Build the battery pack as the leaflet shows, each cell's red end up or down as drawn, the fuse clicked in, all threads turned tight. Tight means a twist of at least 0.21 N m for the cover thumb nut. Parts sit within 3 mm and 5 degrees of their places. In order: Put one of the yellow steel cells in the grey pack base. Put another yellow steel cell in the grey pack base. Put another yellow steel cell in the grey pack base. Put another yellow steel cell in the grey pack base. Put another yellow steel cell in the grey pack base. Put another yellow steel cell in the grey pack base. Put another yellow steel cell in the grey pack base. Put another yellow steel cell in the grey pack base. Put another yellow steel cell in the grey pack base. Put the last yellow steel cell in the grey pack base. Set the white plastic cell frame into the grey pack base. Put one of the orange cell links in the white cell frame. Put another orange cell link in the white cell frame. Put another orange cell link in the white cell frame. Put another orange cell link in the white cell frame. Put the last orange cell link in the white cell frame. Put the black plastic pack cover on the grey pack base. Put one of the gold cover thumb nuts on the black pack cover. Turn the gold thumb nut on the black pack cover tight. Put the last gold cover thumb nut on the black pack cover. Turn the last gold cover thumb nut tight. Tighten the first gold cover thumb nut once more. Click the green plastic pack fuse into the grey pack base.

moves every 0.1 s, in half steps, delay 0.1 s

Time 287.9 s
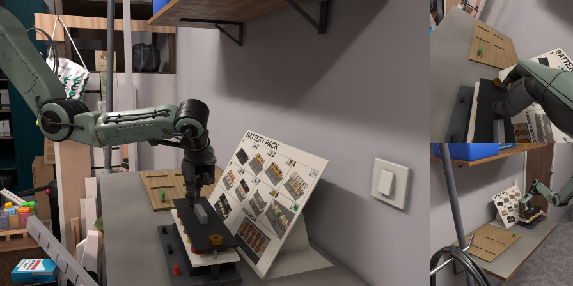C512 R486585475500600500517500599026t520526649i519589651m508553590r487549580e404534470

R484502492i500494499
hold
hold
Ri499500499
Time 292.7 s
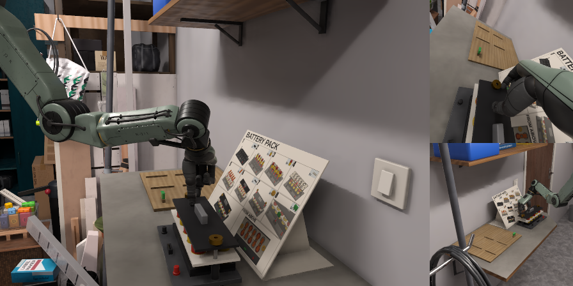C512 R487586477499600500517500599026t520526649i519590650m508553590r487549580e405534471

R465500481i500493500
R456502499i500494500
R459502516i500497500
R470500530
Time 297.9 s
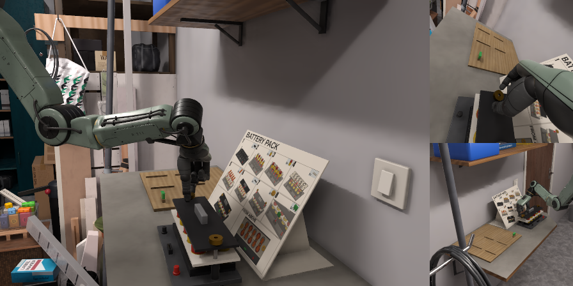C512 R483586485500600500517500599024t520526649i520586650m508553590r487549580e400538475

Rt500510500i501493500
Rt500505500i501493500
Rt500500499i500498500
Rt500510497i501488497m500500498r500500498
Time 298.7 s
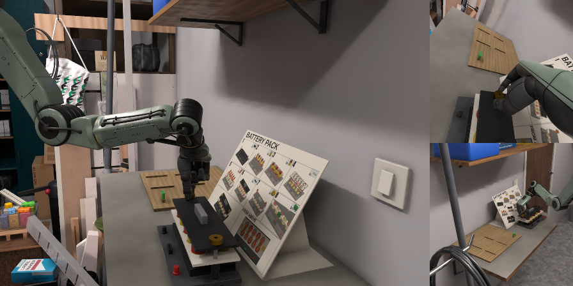C512 R483586485500600500518500598011t520535648i521577650m508552586r487549576e400538475

R499502498500540500500t502524493i504477493m500500496r500500497
R499502498500554500500i503477492m500500496r500500497
R499502498500546500500
R500502500499522498500t506521494i502479493m500500496r500501497
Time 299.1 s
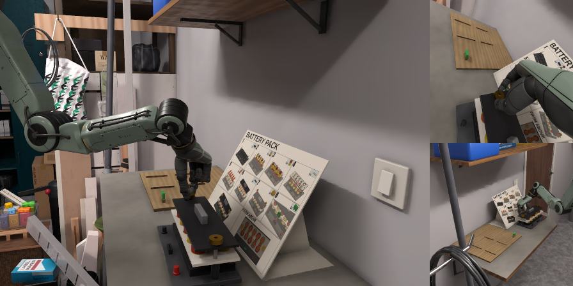C512 R483586485499600500548500588010t516536648i522577650m508552581r487549572e392543476

Rt508520494i503480493r500501497
Rt508519495i503482494m500500497
R500502497500500500500t507518495m500501498r500501498
R499502498t506517495i502483495
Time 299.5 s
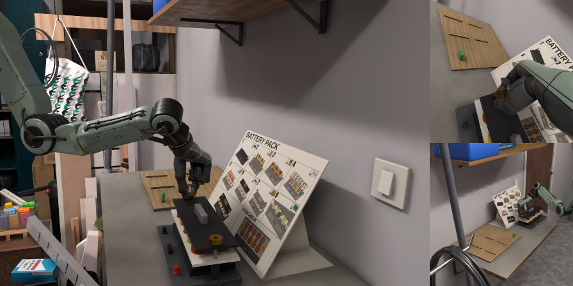C512 R483586485500600500552500585010t518535648i522577650m508552577r487550569e389544477

Rm500502499r500502499
R500502500500510500500m500501499
R502502499500524500500
R502504499500538500500
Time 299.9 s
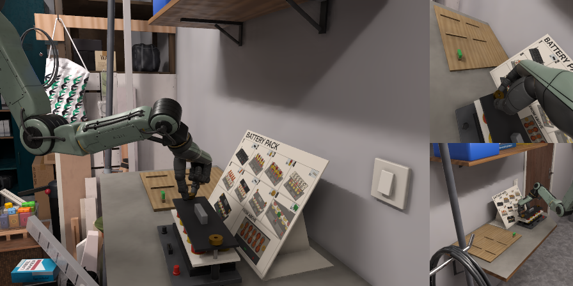C512 R483586485500600500557500582011t519535648i522577650m508554576r487552568e389545477

R502502499500550500500
R500502500500540500500
R500502500500518500500
hold
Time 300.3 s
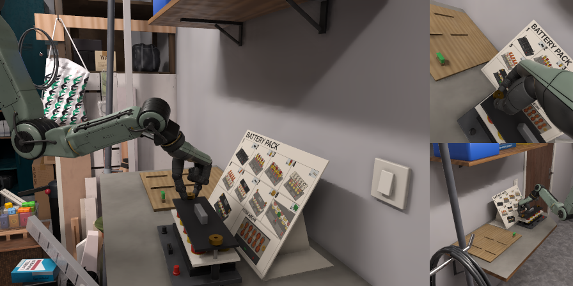C512 R483586485500600501578500563011t519535648i522577650m508554576r487552568e382548480

hold
R500502500500516500500
R498502501500532500500
R498502501500544500500t506518495
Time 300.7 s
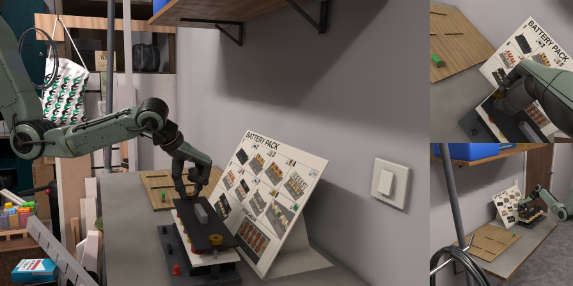C512 R483586485500600501583500556011t519535648i522576650m508554576r487552568e380549481

R500504500500548500500
R501502502499532498500
R501502502499512498500
hold
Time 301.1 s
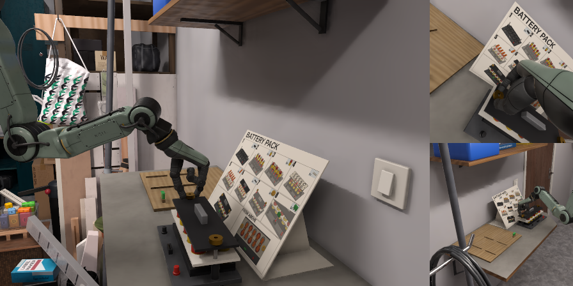C512 R483586485500600501595500532011t518535648i522576650m508554576r487552568e374551484

hold
R500502500498516501500t507517495i501484495
R500502500498532501500
R500502503500544500500
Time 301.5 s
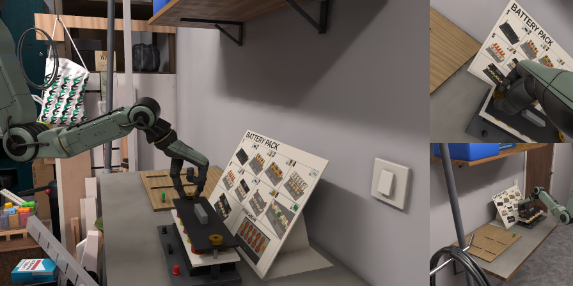C512 R483586485500600500597500524011t519535648i521576650m508554576r487552568e373551484

R498502501500550500500
R500502500500534500500
hold
Rt507518495
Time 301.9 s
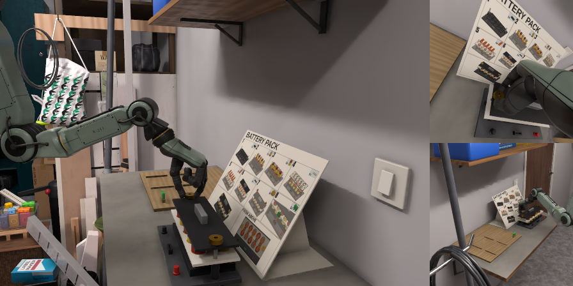C512 R483586485500600501600500497011t519535648i521576650m508554576r487552568e370552487

hold
hold
R500502500500516500500
R500502500500532500500
R500502500500544500500
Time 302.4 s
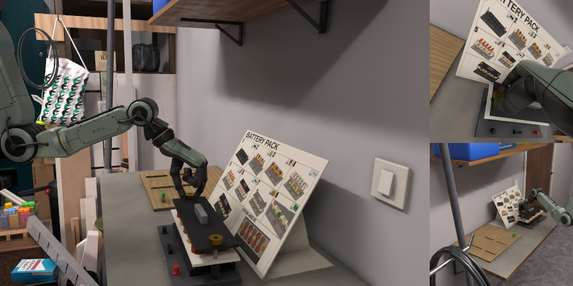C512 R483586485500600501600500493011t519535648i521576650m508554576r487552568e370552487

R500502500500550500500
R500502500497534500500
hold
hold
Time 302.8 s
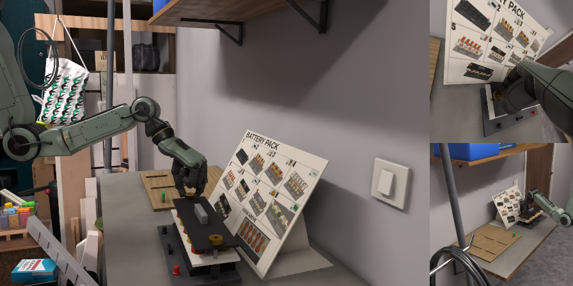C512 R483586485500600500593500464011t519535648i521576650m508554576r487552568e370552489

R500502500500516500500
R501502502500530500500
R501502502500534500500
R501502502500532500500
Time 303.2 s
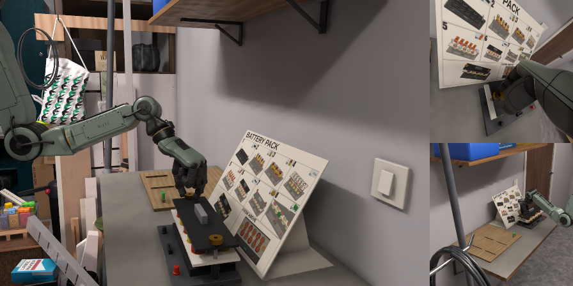C512 R483586485501600500589500454011t519535648i521576650m508554576r487552568e371552490

R501502502500522500500
Rt510518495
hold
hold
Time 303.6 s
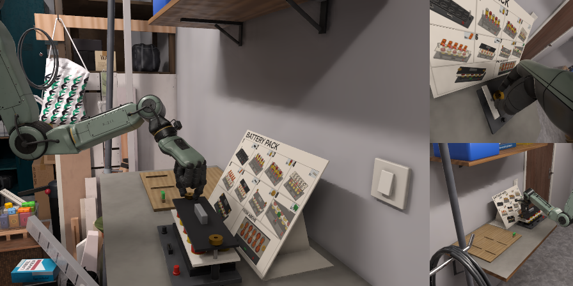C512 R483586485501600500580499441011t517535648i521576650m508554576r487552568e372552492

Rt505509498i501492498
Rt499500500i500499500
Rt500499500i500501500
hold
R499502498t501500500i500501500
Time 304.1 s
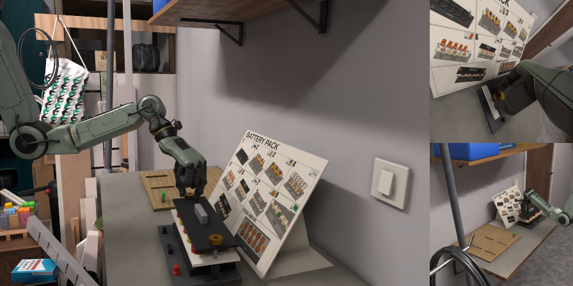C512 R483587485501600500580499441014t516533648i521577650m508554576r487552568e373552492

Rt501499500i500501500
Rt501495500i499505500m500500501r500500501
Rt502492500i499509500m500500502r500498505
Rt502494500i499507500m500498509r500497508
Rt501498500m500499510r500497508
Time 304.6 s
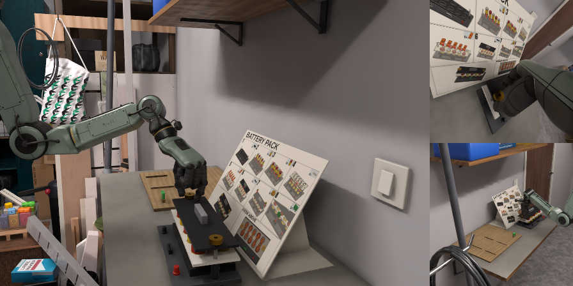C512 R483587485501600500580499440023t518527648i520584650m508554577r487550571e373552492

Rt501500500i500502500m500498509r500499506
Ri500501500m500500503r500500504
R500500500501492502500i500499500m500500503
R501500502501478502500r500500502
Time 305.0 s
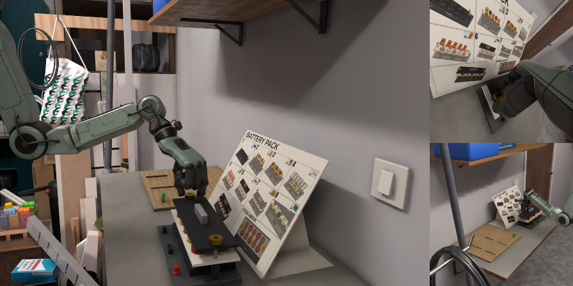C512 R483587485501600500581500441024t519526648i520587650m508552587r487549578e373552492

R501500502500462500500m500500503
R500500500500448500500
R499500498500438500500
R499500498500436500500
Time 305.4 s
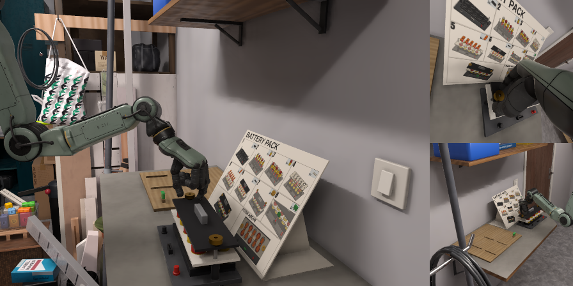C512 R483587485500600500595500470024t519526648i520586650m508552589r487549580e370552490

R500500500502436499500
R501500502502436499500
R500500500500436500500
R502500499501436502500
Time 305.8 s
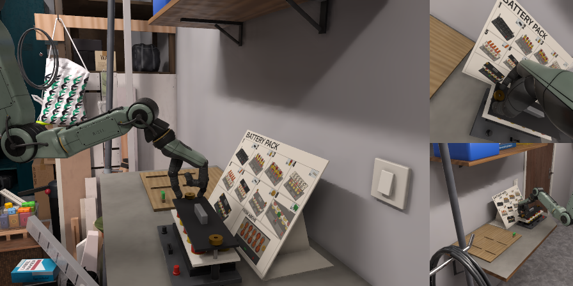C512 R483587485500600500598500519024t519526648i520586650m508552589r487549580e371552486

R502500499501432502500
R500500500501430502500
R500500500503446500500
R500500497503474500500
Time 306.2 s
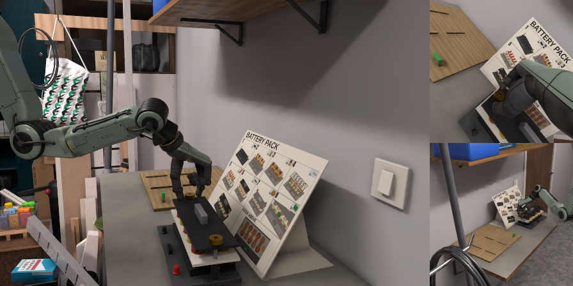C512 R483587485500600500577500564024t519526648i520586650m508552590r487549580e380549481

hold
R498498501
hold
Rt500502500i500496500
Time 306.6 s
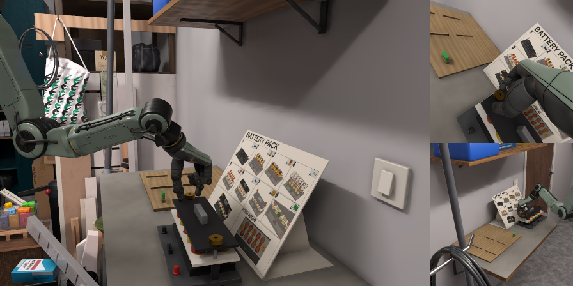C512 R483587485500600501573500569024t519526648i520586650m508552590r487549580e383548480

Rt500506500i501493500
Rt500509500i501490500
Rt500509500i501495500
Rt500503500i500498500
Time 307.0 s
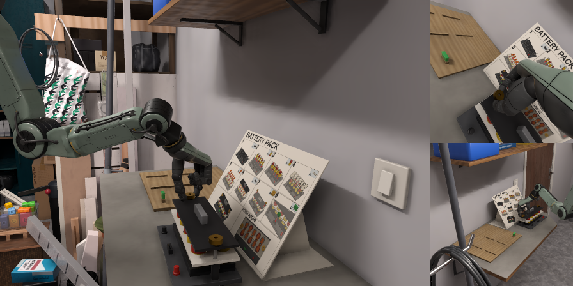C512 R483587485500600501573500569014t519532648i521579650m508552590r487549580e383548480

Rt501503499i501493498
Rt502514496i503481495m500500497r500500497
Rt503525492i505472490m500499496r500500496
R500500500500508500500t503526491i505472489
R497500500500522500500t503527491i504472489m500500496r500500496
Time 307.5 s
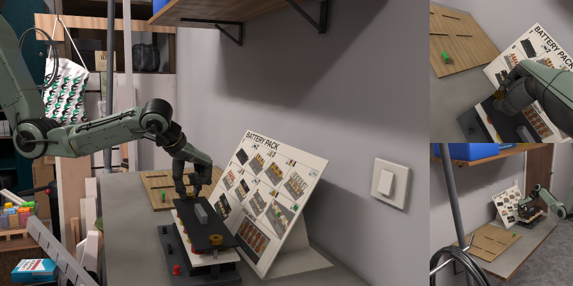C512 R483587485500600501573500569011t520534648i522577650m508552587r487549577e383548480

R497500500498538501500t503526492i503474490m500500496
R498500501498554501500t504525492m500500496r500500497
R497500500499548498500t506524492i503475491m500500496r500501497
R497500500499524498500t507522493i501477492m500500496r500501497
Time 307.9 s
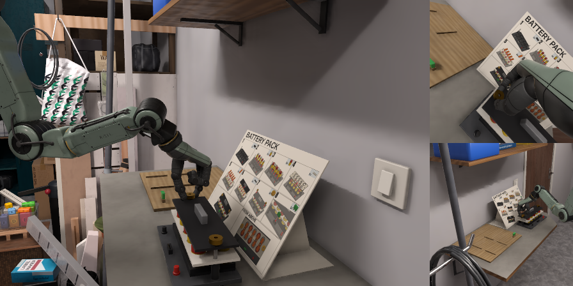C512 R483587485499600501589501546010t516534648i523576650m508551582r487549573e377550482

Rt509521494i501478492m500500496r500501497
Rt509520494i502479493m500501497r500501497
Rt509519495i503480494
Ri503481494m500502499r500501498
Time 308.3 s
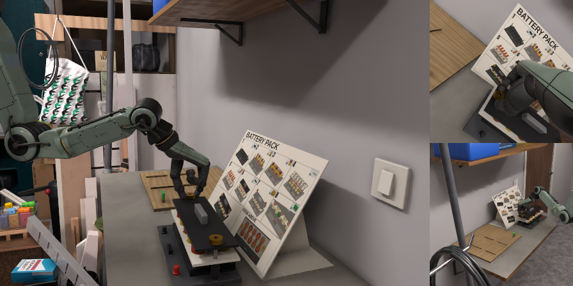C512 R483587485500600500593500537010t516535648i521576650m508552578r487550570e375551483

Rt509518495m500502499r499501498
R500500500500508500500t508517495i502482494
R500500500500522500500i502483495m500501499
R499498498500538500500t507517496
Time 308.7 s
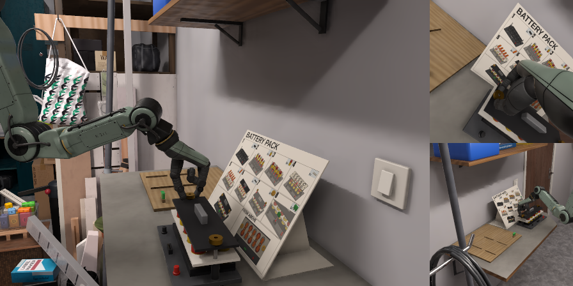C512 R483587485500600500594500535011t518535648i521576650m508554576r486551567e374551484

R498498501500550500500
R500500500500542500500i503482494
R500500500499520498500t508517495
Rt510516496i502484495
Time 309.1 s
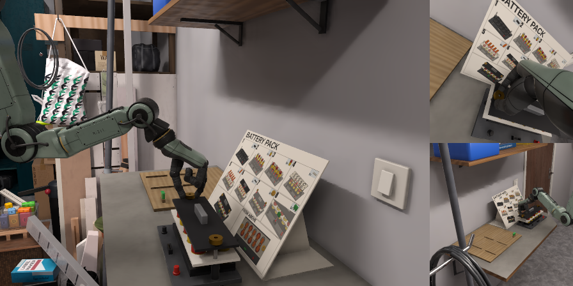C512 R483587485500600501600500506011t517535648i521576650m508554576r486551567e371552486

hold
hold
Rt505508498i500492498
Rt499500500i501500500
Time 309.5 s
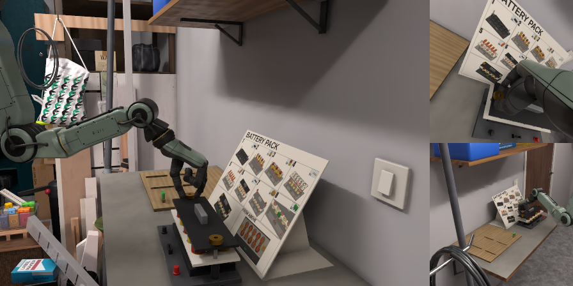C512 R483587485500600500600500504011t517534648i522575650m508554576r486551567e370552486

Rt500499500i500501500
R499500498
Rt501499500i500501500
Ri500501500
Rt501495500i499505500m500500501r500500501
Rt502493500i498508499m500499506r500498506
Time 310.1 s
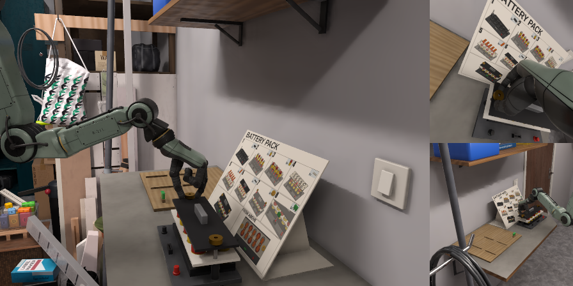C512 R483587485500600500600500503015t516532648i522578650m508554576r486551567e370552486

Rt502495500i497509499m500499507r501497508
Ri499504500m500500507r501497508
Rt501500500m499500507r501499507
Rm499499506
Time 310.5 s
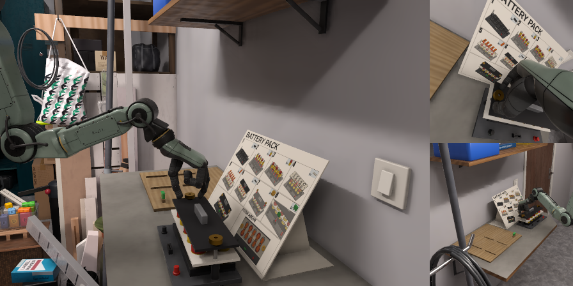C512 R483587485500600500600500503024t518527648i520587649m508553582r487548574e370552486

R502486493i500499500m500500503
R505464481500494500500m500500502r500500501
R513458455500486500500m500500502
R520474421501478502500r500500501
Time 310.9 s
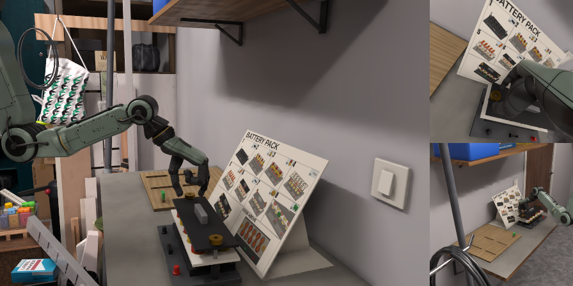C512 R484583483501600500600499505024t519527648i520586650m508553587r487548579e372552486

R527490401501472502500
R529494394500470500500
R528494395500470500500
R526492396500470500500
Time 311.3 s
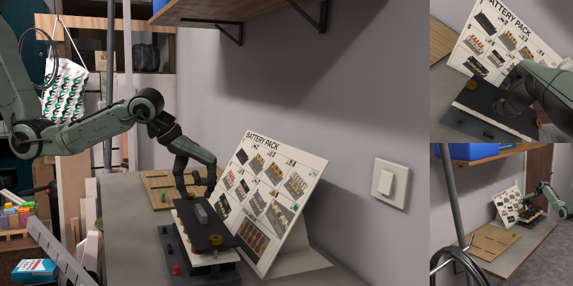C512 R489579463500600501597500525024t519527648i520586650m508552589r487548580e383547476

R527492398500470500500
R528492400500470500500
R526494406499472498500
R522494417499476498500
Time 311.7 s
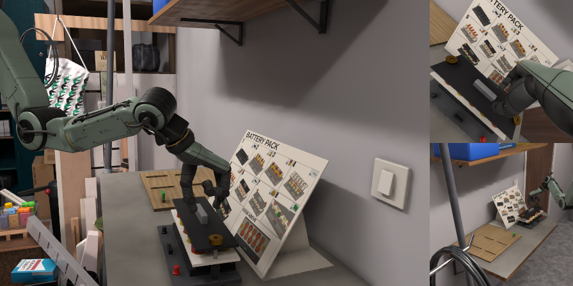C512 R495578441499600501588500547024t519527648i520586650m508552589r487548580e396537461

R519496427497480500500
R515502438497482500500
R512516450500486500500
R508520468500492500500
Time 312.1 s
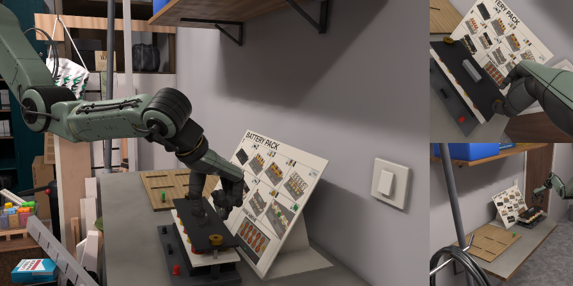C512 R499578424500600500579500561024t519527648i520586650m508552589r487548580e407523448

R503512485
hold
hold
hold
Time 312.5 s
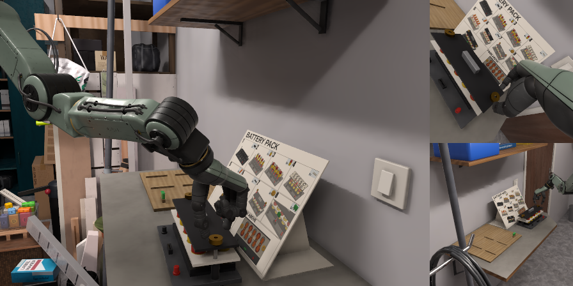C512 R501581419499600501577500564024t519527648i520586650m508552589r487548580e410517444

hold
hold
R500510503
R498520504499498498500
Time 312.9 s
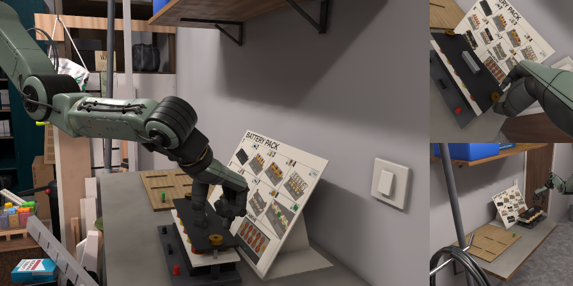C512 R500581420500600500577500564024t519527648i520586650m508552589r487548580e410518444

R498524504
R498520501500500500500
R502514499
R502508499
